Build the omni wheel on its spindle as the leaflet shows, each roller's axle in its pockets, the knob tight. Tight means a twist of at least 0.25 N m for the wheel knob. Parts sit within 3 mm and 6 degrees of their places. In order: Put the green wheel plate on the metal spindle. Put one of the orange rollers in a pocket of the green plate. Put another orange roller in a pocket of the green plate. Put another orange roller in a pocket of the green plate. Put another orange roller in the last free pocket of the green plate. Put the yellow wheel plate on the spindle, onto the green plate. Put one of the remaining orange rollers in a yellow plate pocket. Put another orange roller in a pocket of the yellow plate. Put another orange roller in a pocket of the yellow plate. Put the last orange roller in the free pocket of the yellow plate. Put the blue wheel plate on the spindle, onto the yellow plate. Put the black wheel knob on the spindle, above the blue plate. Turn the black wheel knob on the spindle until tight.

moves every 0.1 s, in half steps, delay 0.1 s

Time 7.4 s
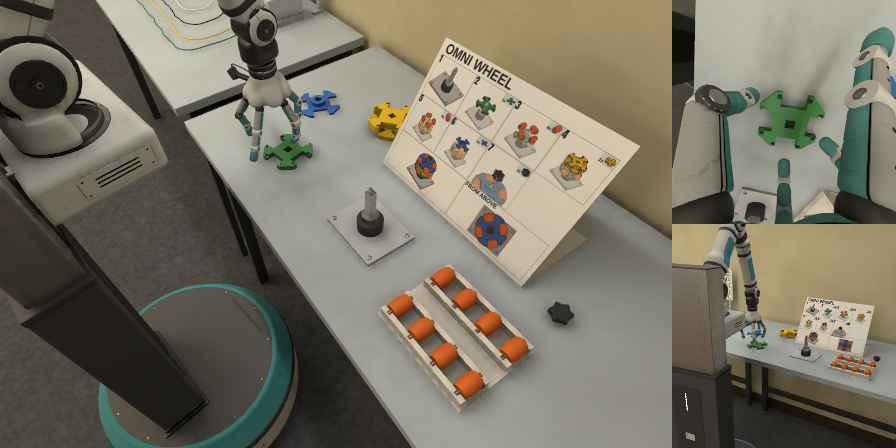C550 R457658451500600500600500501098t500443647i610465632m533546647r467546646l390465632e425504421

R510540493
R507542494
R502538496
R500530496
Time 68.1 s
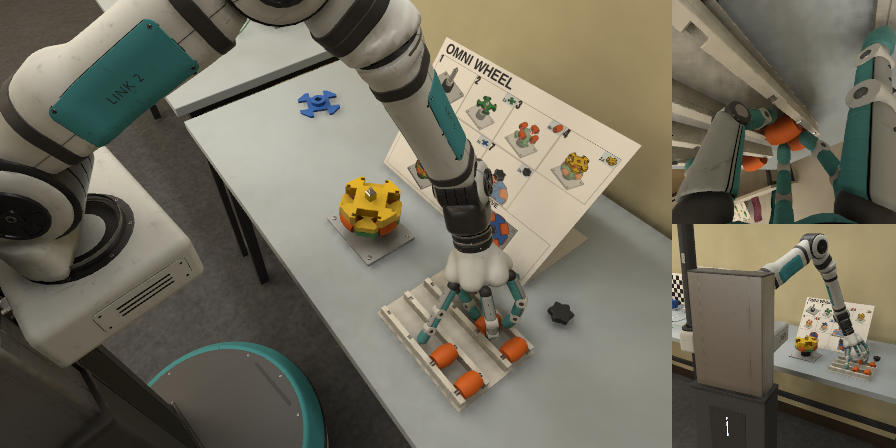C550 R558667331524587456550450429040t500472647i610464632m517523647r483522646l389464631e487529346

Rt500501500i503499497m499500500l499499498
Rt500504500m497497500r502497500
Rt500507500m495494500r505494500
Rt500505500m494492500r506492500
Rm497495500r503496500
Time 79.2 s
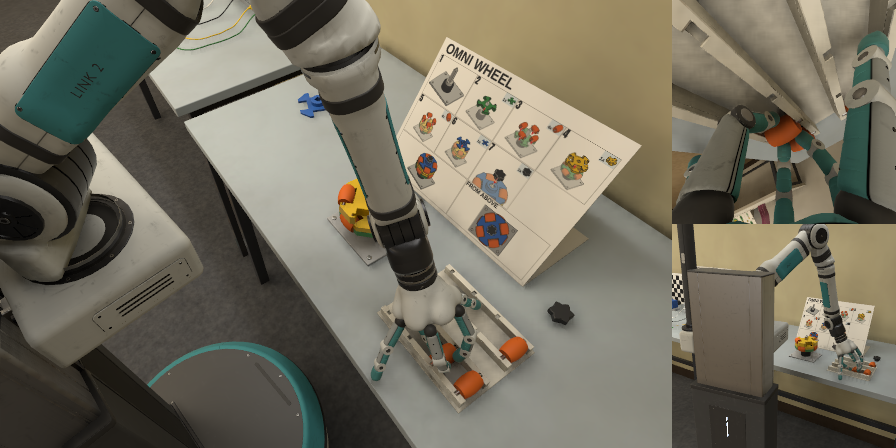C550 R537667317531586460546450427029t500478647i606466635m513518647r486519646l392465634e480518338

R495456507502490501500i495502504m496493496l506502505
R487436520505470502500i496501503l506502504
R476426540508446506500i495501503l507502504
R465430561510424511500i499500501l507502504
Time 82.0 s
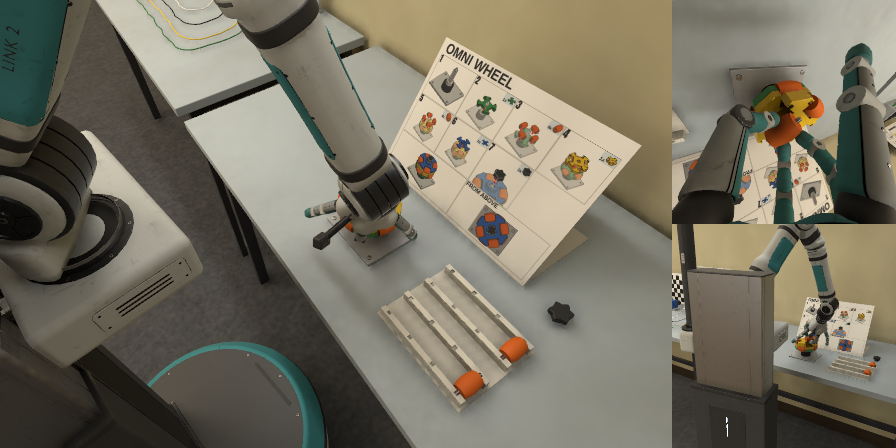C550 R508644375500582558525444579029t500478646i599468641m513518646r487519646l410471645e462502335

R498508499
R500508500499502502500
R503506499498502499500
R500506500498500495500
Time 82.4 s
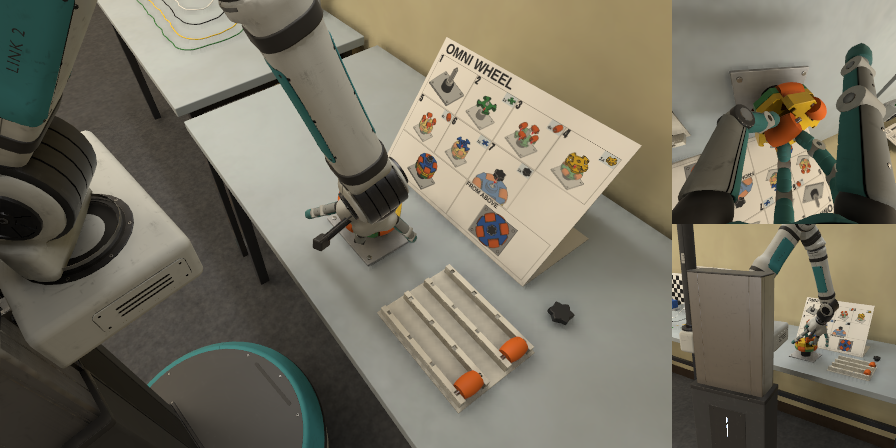C550 R509645375500582557527445579029t500478646i599468641m513518646r487519646l410471645e463503335

R496506500499500488500
R494506499497500486500
R494508499497500488500
R496508498497500492500t500509496m497493497r502494497
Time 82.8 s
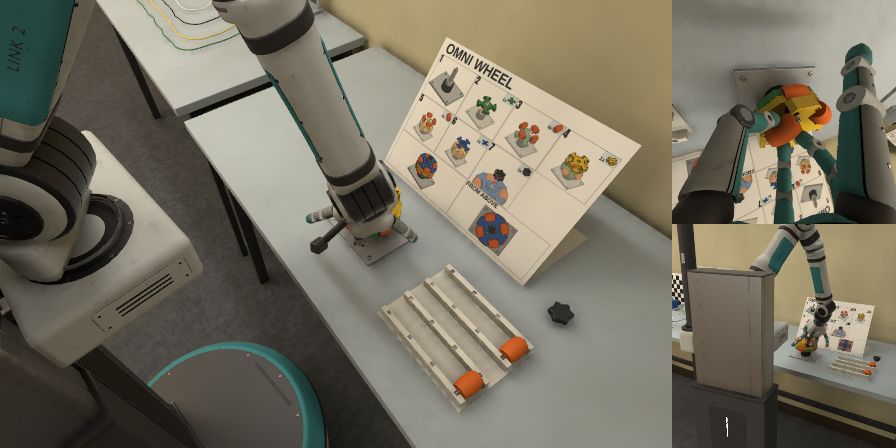C550 R508647375507583556522444580029t500478646i599468641m513518646r487519646l410471645e463502335

R496510498
R498508499
R498504499
hold
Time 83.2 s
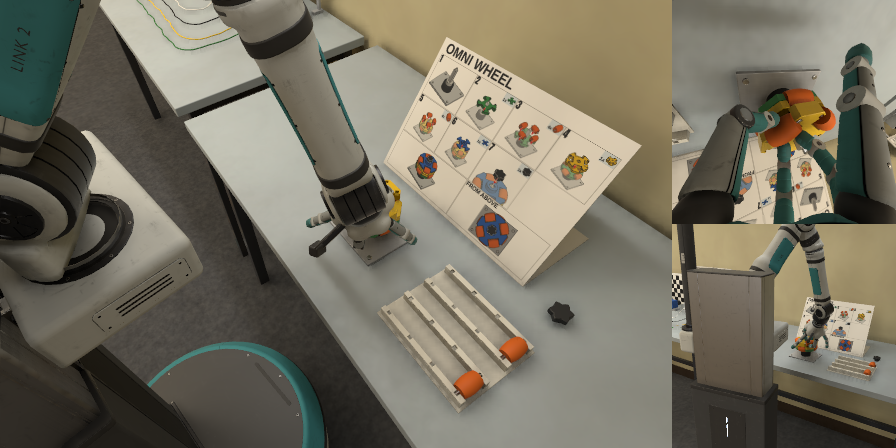C550 R508649375509583555521445581029t500478646i599468641m513518646r486519646l410471645e464503336

hold
Rt500505498m499496499r501497499
Rt500499500m500499500r501500500
Rm500501500r500501500
Rm501501500r499501500
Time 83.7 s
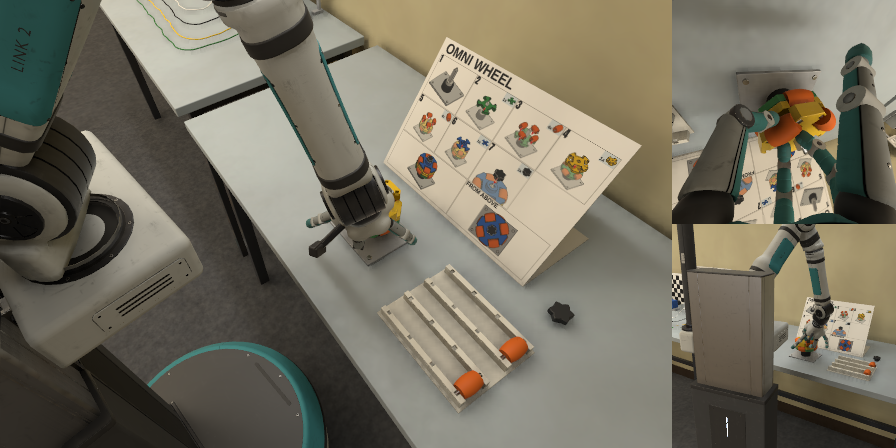C550 R508649375509583555521445581031t500476647i599468641m514519647r486519646l410471645e464503336

Rt500500499
R499498497t500499500m501501500r499501500
R498488490t500497500m502502500r498502500
R497474481500502500500
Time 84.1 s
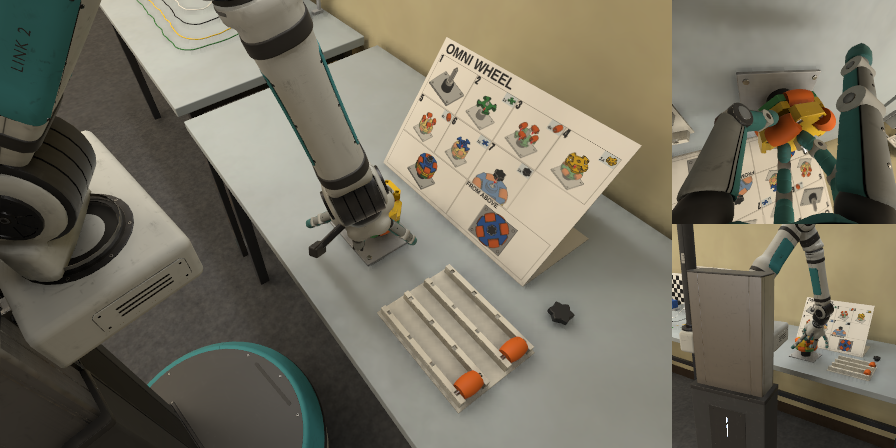C550 R508649375509583555521445581034t500475646i599468641m515520647r485521646l410471645e464503336

R501458468499514497500i506498496m501502500r499501500l490497495
R510450452495532496500t500499500i509497493l487496492
R534456436491556496500i507498495l487496492
R560470428487576499500l488496491
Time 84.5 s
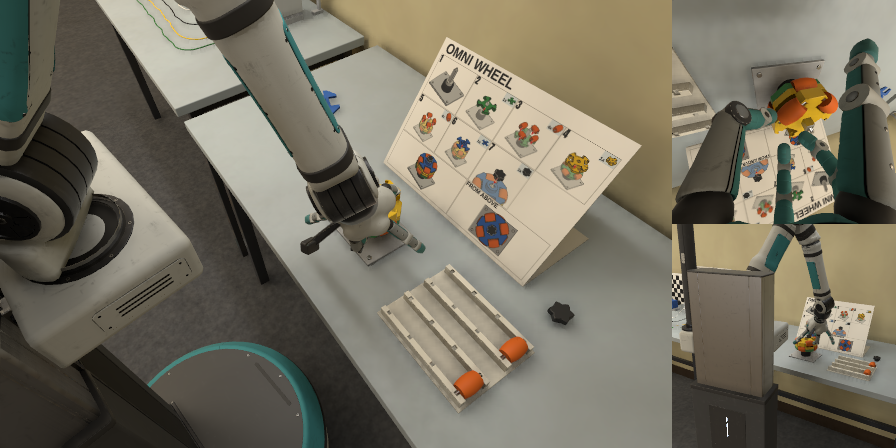C550 R510640367519584551533446577038t500473647i604466637m516522647r484522646l401468640e455497333

R576488431486586503500i504498496r499501500l489496492
R582500438487588505500i505498495
R573508449489582504500i506498494l495498496
R564508458492572503500
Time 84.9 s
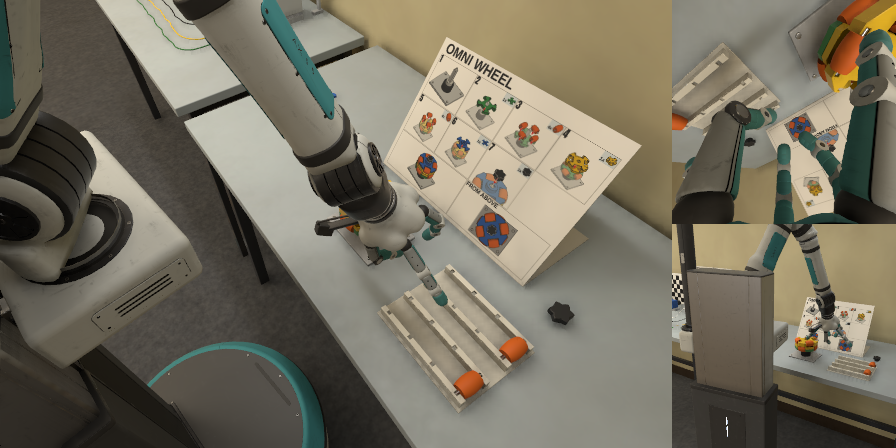C550 R527639352541588523574453547039t500472647i609465633m516522647r483523646l389464631e450495333

R552508466494562504500
R542506473497550503500
R533506479498540499500
R530504482497534497500
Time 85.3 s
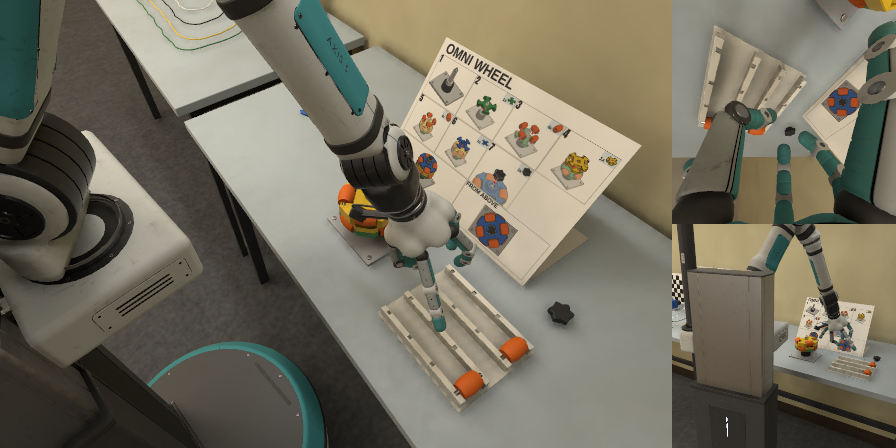C550 R537641345543590502589457514039t500472647i612464629m516522647r483523646l388463630e456498336

R528504482496534494500
R528504482497534497500
R530506481499536497500
R548518466498558495500
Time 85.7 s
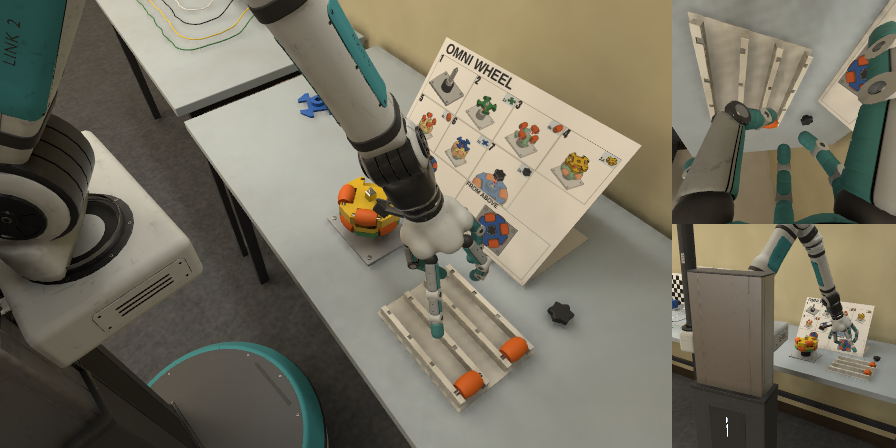C550 R544642341544589490589455492039t500472647i612464629m516522647r483523646l388463630e460501338

R571532448497584492500
R578548440499594493500
R571560442500588496500
R549556454500566496500
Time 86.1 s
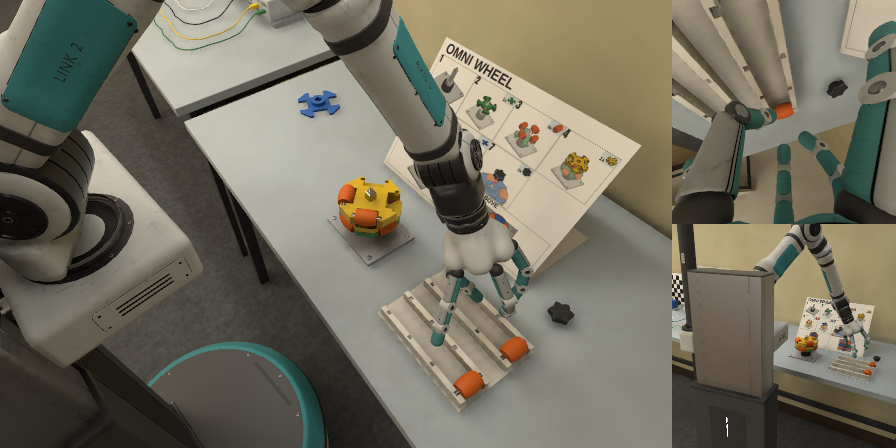C550 R558651329534587465567451444039t500472647i612464629m516522647r483523646l388463630e474512341

R524542469499540497500
R507520484498518499500
R501506494
hold
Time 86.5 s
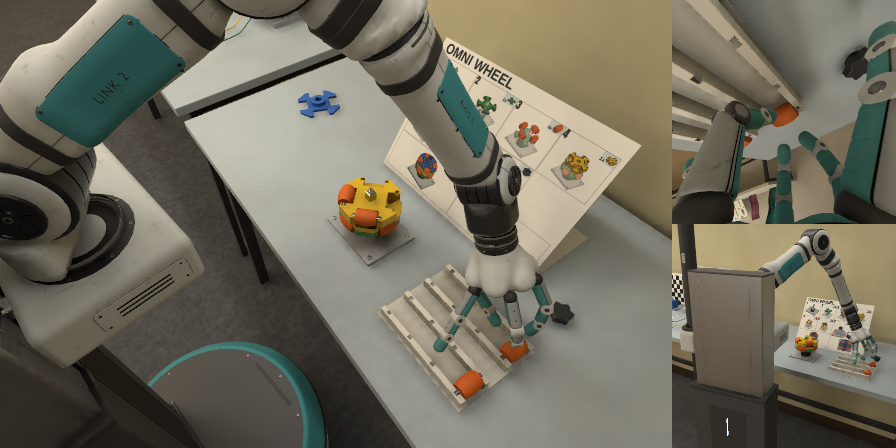C550 R563659324524587456550450429039t500472647i612464629m516522647r483523646l388463630e485524341

hold
R502510495501500498500
R506522487
R508530482500502500500
R508532482
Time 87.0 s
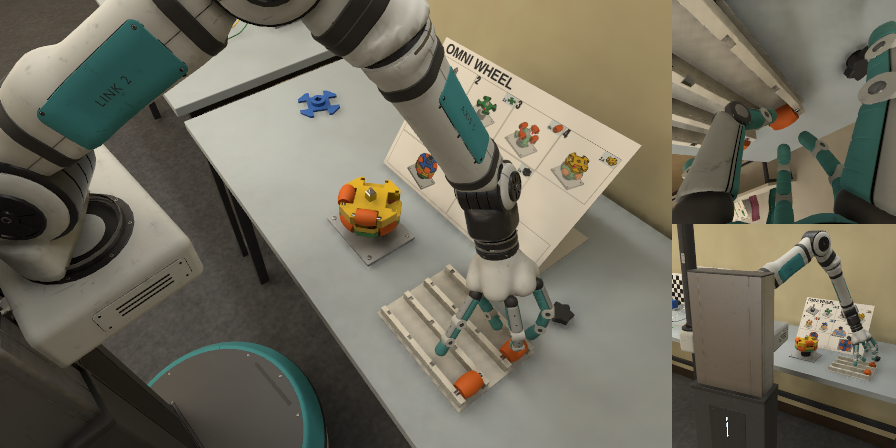C550 R564661322525587457550450429039t500472647i612464629m516522647r483523646l388463630e486526340

R506526485
R502518490
R500508496
hold
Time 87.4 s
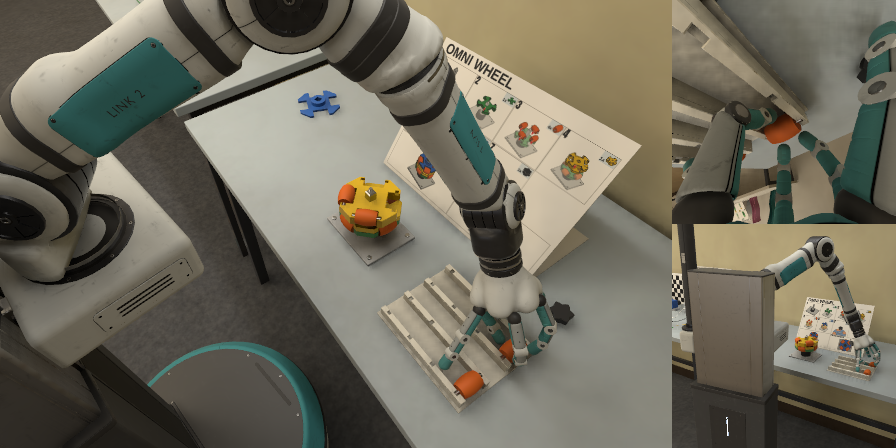C550 R566667319524587456549450429039t500472647i612464629m516522647r483523646l388463630e489531339

hold
Rt500502500m498497500r502498500
Rt500506500m497496500r504495500
Rt500509500m497496500r506492500
Rt500504500m497495500r503496500
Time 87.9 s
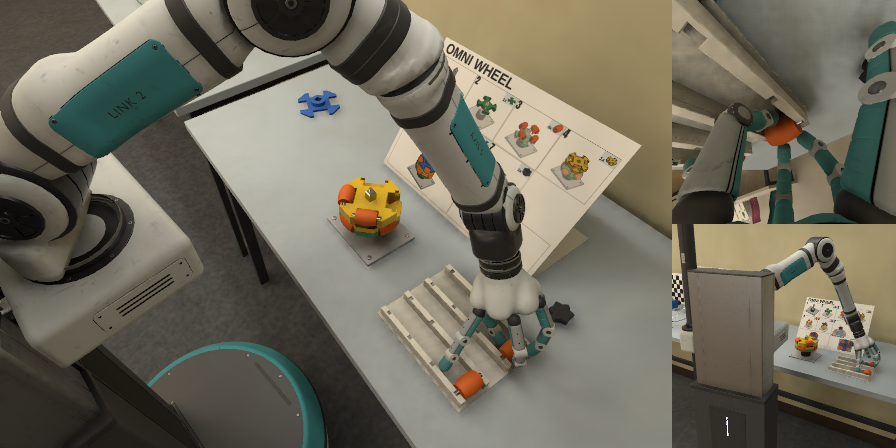C550 R566668319524587456549450429033t500476646i612464629m514520647r485520647l388463630e490532339

Rt500501499m499498499r500499499
Rt500504497i499500501m497495497r502497497l501500501
Rt500508495i496501503m496493495r504494496l504501504
Rt500509496i494502505m495493496l507502506
R498488499i494502505l507503506
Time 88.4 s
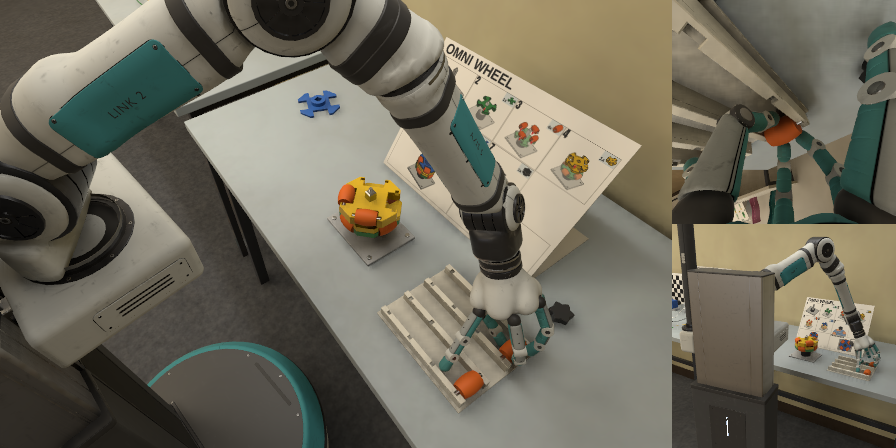C550 R566668319524587456549450429030t500477646i611464630m513519647r486519646l389464631e490532339

R498474499i494502505m496494497l506502505
R492454508503496503500i494502505l506502505
R481434524509490510500i494502504l506502504
R468424549514484517500i494502504m497493497l504501503
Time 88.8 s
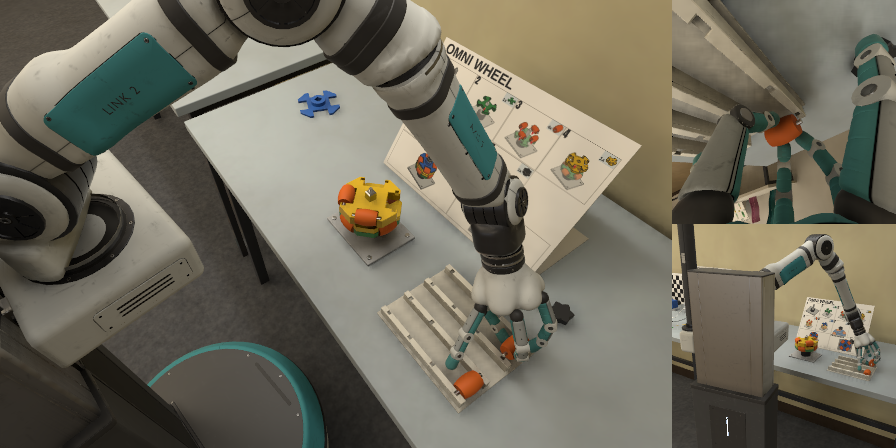C550 R565663320524587457551451429029t500478646i604466636m513519646r487519646l396466637e487528339

R453430573522476525500i494502504
R443442586528470532500i494502504l503501502
R440454592530468537500i494502504l501500500
R440462596532466538500i494502503
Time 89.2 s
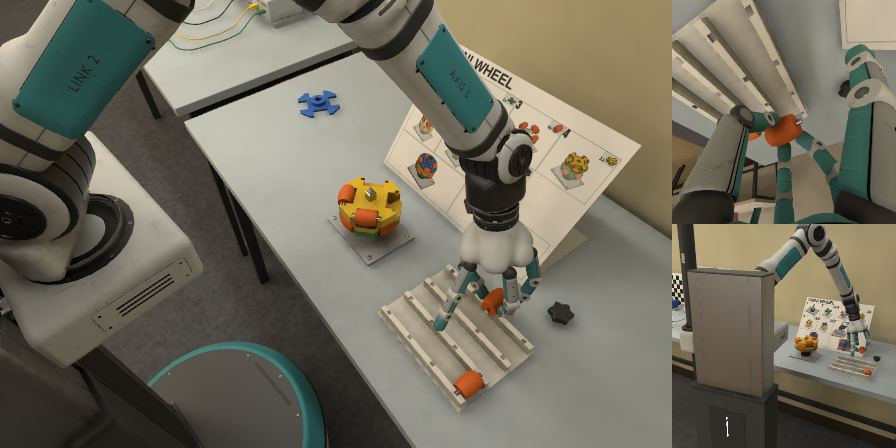C550 R556649334514595473569471433029t500478646i597469641m513519646r487519646l401468640e477515340

R439468600534464541500i494502503l501500500
R436472601536462542500l504502502
R435476603536462542500l506502503
R435480603533464539500
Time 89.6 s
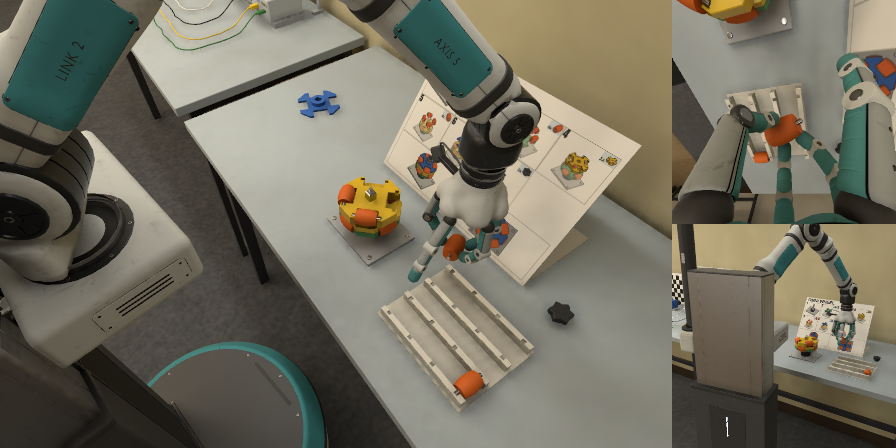C550 R543642356490599497587507452029t500478646i590471644m514519646r487519646l403468641e474512342

R436486605532466536500r502494498l505502503
R440498596528472532500
R449512576520480524500
R464522552512486516500
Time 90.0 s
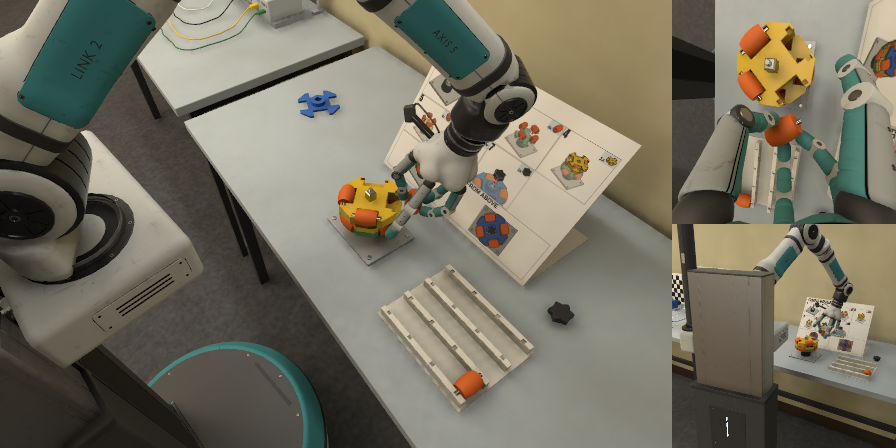C550 R529639378464593512590537479029t500478646i590471645m513519646r487519646l409471645e476516348

R481524524509492510500
R492518508
R498510499
R498502499502500501500
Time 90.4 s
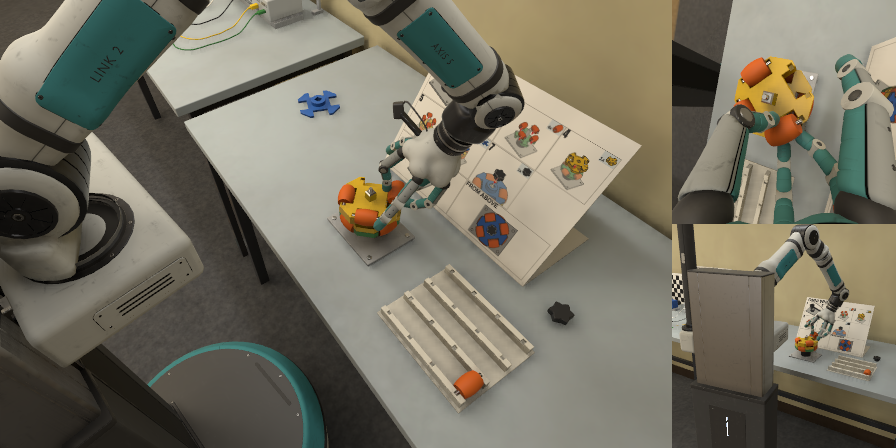C550 R524644385456589515588546487029t500478646i590471645m513519646r486519646l410471645e479520352

R498498499
hold
R498500499
R498506499497500501500
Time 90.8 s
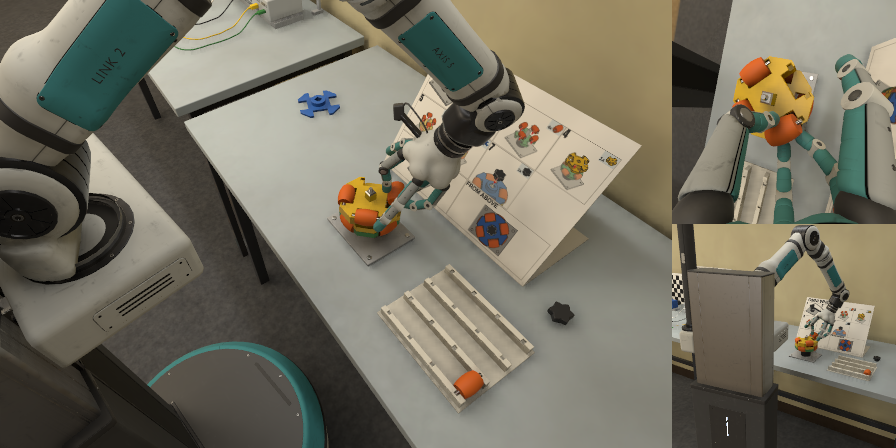C550 R524644385456588516588546488029t500478646i590471645m513519646r486519646l410471645e479521351

R498510499496500500500
R499508497
R499506497497500501500
R498506499493500501500
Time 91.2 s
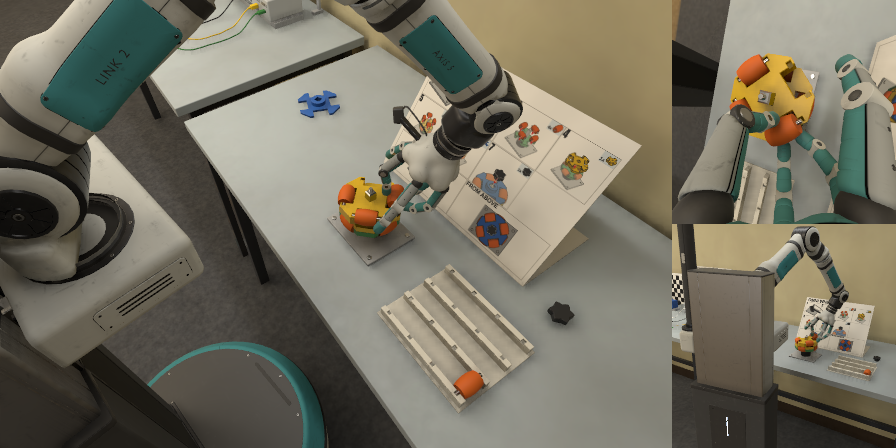C550 R524646385455588514588546487029t500478646i590471645m513519646r486519646l410471645e480522352

R499506502488500501500
R498506504486500503500
R498508504488500503500
R499510502
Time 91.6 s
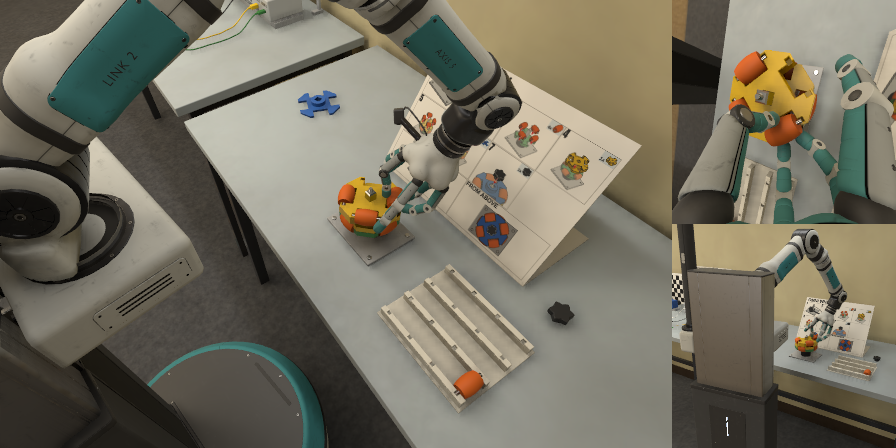C550 R524648385454588506587547483029t500478646i590471645m513519646r487519646l410471645e481524355

R499508497
R499506497
hold
hold
